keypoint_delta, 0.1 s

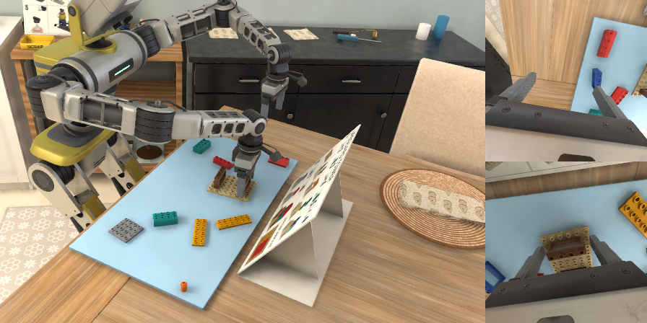R 74 797 1011, 0 100 0, -31 0 -95, 87. L 156 706 1289, 0 100 0, -48 0 -88, 110. Base. Camera 835, 5 58 81, 100 -8 0

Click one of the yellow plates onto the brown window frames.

R499485498506500521493500478 L500500500 B500500500
